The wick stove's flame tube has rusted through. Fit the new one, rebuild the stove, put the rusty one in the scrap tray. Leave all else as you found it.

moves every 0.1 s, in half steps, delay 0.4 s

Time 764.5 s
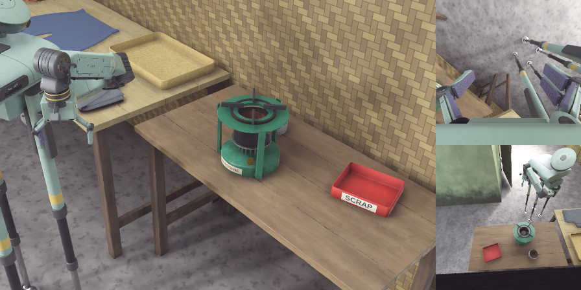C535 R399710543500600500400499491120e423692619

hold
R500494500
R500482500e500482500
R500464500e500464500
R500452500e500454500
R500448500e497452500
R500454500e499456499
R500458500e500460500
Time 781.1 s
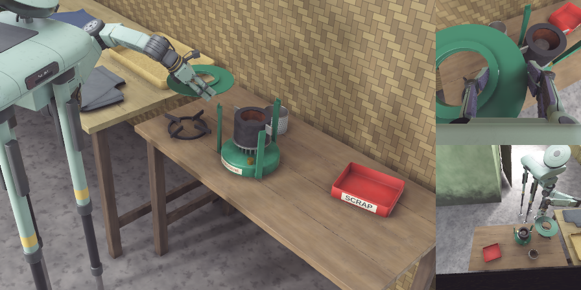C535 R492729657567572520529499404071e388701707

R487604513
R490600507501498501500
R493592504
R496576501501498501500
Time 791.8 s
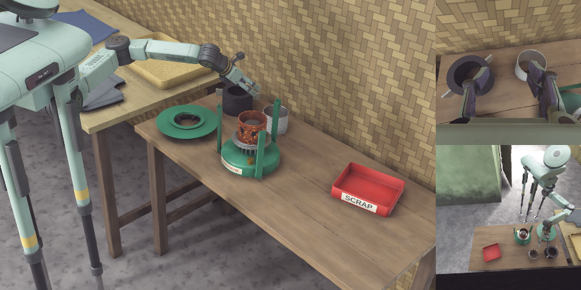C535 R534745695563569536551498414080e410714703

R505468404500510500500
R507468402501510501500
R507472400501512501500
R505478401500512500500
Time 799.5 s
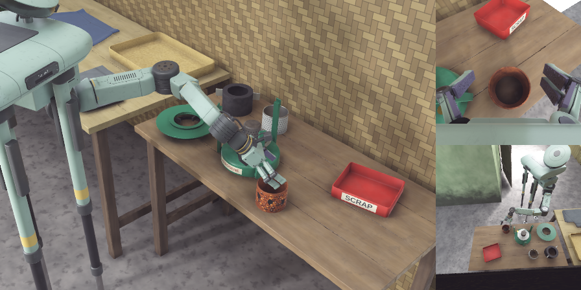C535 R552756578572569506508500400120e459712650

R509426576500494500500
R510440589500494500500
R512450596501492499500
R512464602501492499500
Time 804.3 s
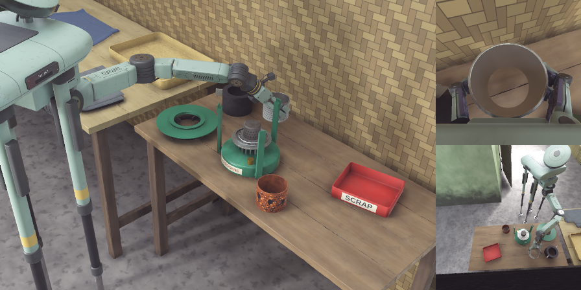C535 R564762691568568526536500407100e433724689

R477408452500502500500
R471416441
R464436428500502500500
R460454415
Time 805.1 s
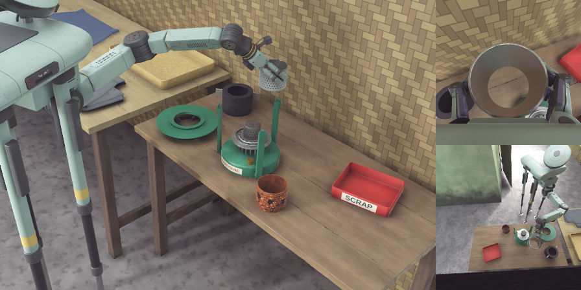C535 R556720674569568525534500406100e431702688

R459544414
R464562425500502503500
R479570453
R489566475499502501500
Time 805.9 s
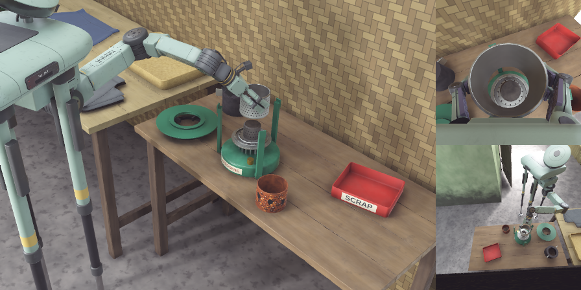C535 R538729638570568523530501405100e432700687

hold
hold
R499510499
R497524497
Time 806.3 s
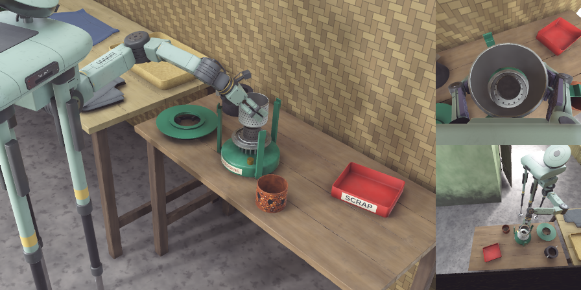C535 R538735637570568522530500405100e432703688

R499540499501500499500
R500550500
R500556500
R499552499e500518503
R499540499
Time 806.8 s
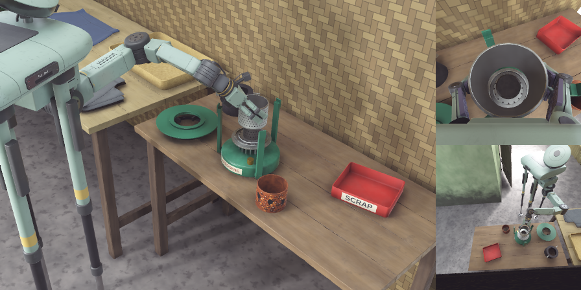C535 R537738636570568522530500405100e432704688

R499524501
R499514501
R500510500
hold
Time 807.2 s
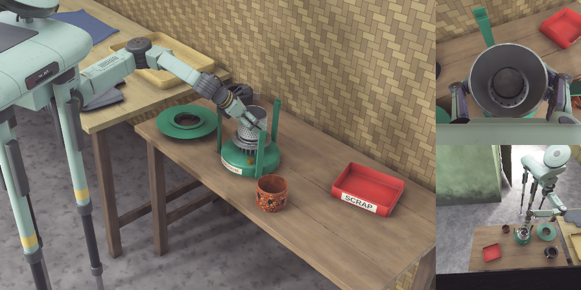C535 R537750636570568522530501405100e432709688

hold
R500502500500500500512
hold
hold
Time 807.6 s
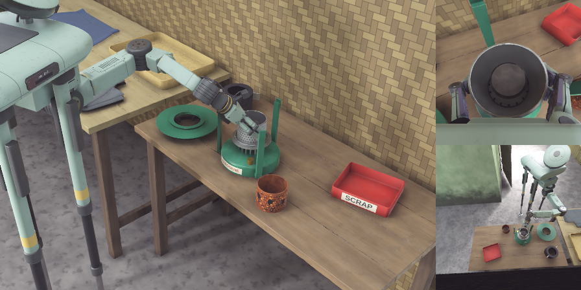C535 R537754637570568522530501405100e432711689

R500498500
hold
hold
hold
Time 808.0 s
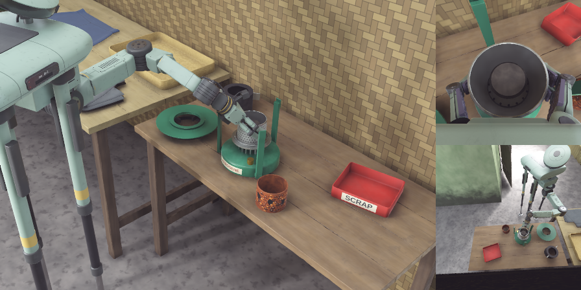C535 R537754636570568522530500405107e432711689

R500486500500500500507
R500468500
R500442500
R500422506
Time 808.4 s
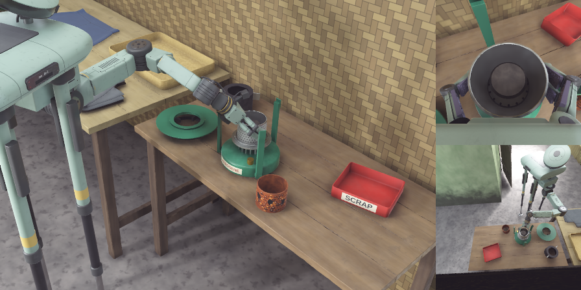C535 R537754636570568522530500405113e432711689

R499418524500498500500
R497426545500494500460
R496450575499490501460
R495474596497490500460
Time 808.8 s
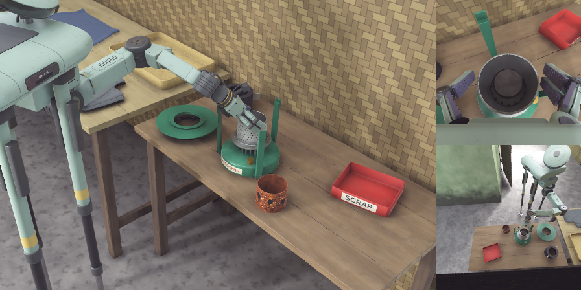C535 R537745636570568522530500405120e432708688

R495494605499488499460
R495506605499488499460
R495514602500488500460
R493520606500488500460
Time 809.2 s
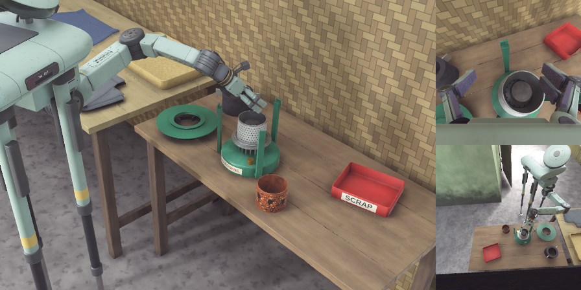C535 R536731649569568525535500406113e427701690

R495524602499490499460
R495526602497488500468
R495528602499488501500
R495532596500488500500
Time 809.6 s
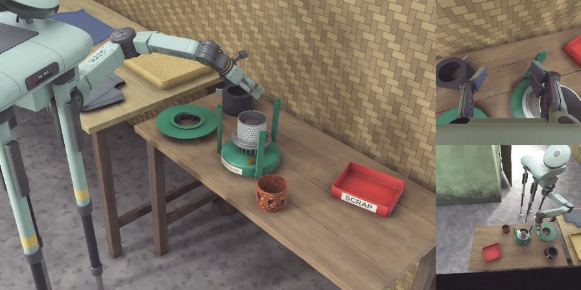C535 R535733672566568531543499410078e418704697

R495536599499488499500
R495542593499490499500
R495552585500490500500
R496558564500494500500
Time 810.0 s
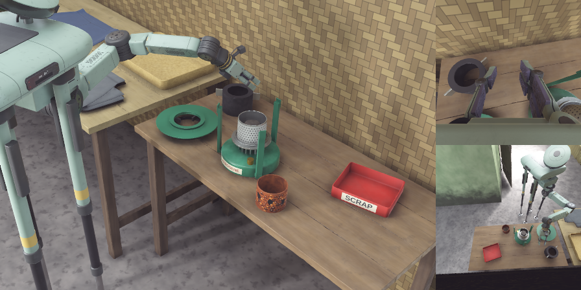C535 R534738694563569535550498414041e411708701

R499556538500496500500
R497548514
R500528500
R500510500
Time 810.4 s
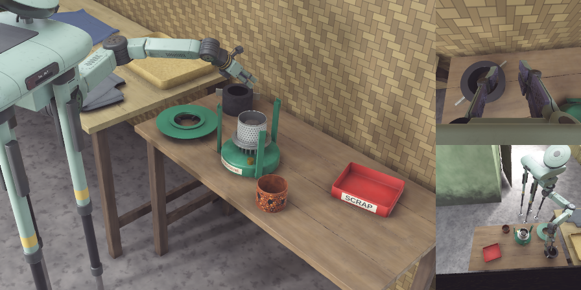C535 R533749713561569539556497418041e407714704

hold
hold
R499516499
R499532499
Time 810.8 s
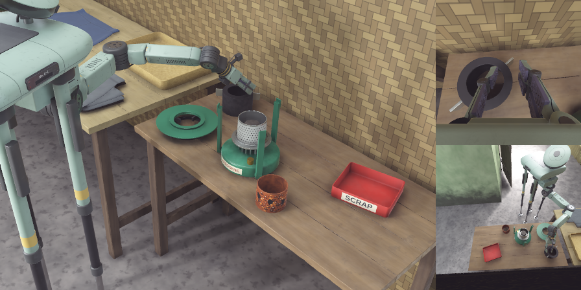C535 R533757716561569540557497418041e406720705

R500548500
R501554499500500500471
R501540499e497514500
R501522499
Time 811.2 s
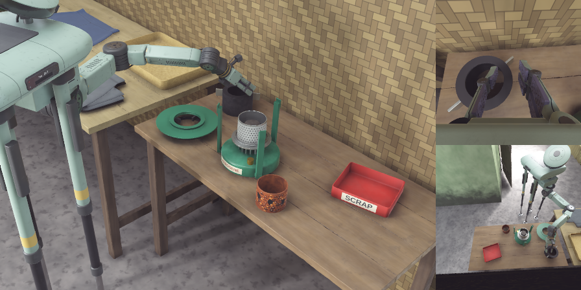C535 R533759716560569540557497418041e406721705

R500506500
hold
hold
hold
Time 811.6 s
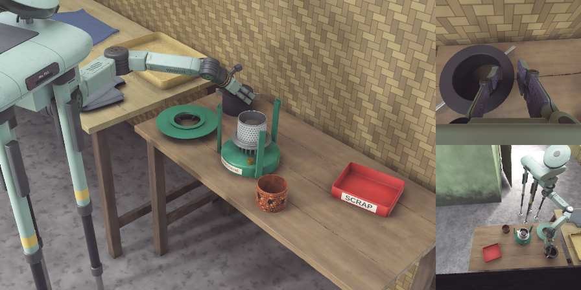C535 R533769716560569540558497418032e406725705

hold
R500486500
R500470497
R500442486501502499500
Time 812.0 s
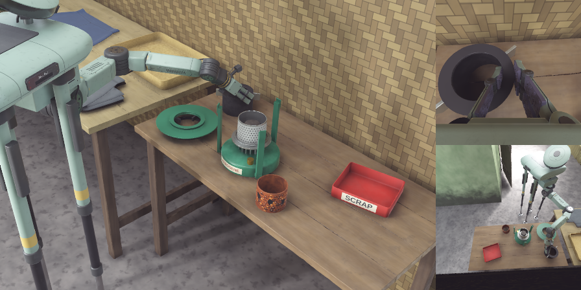C535 R533769716561569540558496418022e406726705

R500422472501506499500
R500414455501510501500
R503418438500512500500
R504426425500514500500
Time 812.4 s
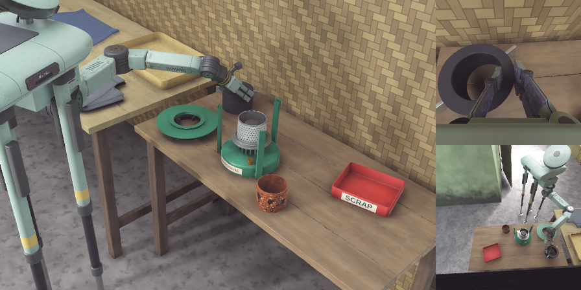C535 R533765716561569539557496418021e406724705

R501432419500516500500
R501438417500518500500
R501442414500518500500
R502444412501518501500
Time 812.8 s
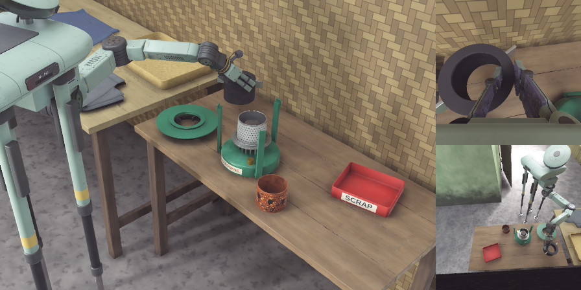C535 R533747704564569535551496414021e406716704

R502448409501518501500
R502448409500518500500
R501450408500518500500
R501452408500518500500
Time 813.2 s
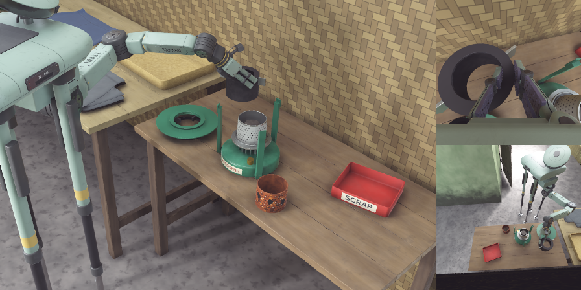C535 R533734686568569526539496408021e408708703

R502456407500520500500
R502458404500520500500
R501460402500520500500
R501464402500520500500
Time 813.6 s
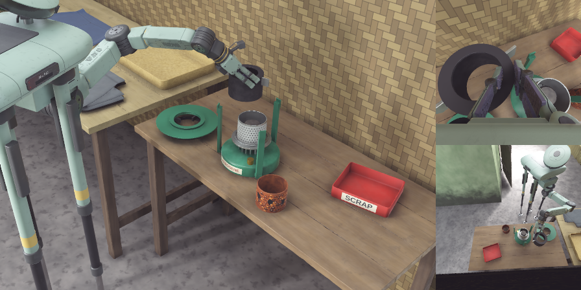C535 R534723666570569517526497404021e413702699

R501474400500520500500
R501490402500520500500
R501510414500518500500
R501532445500512500500
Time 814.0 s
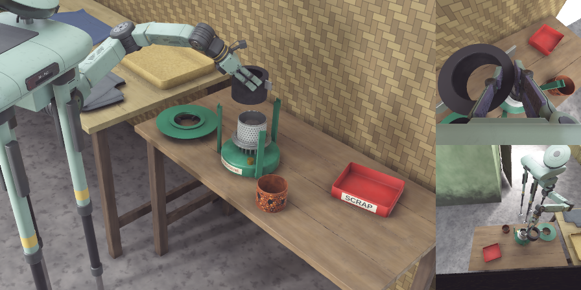C535 R534714644572569506512497401021e420697694

R500544472
R499534490
R500518497
R500504500
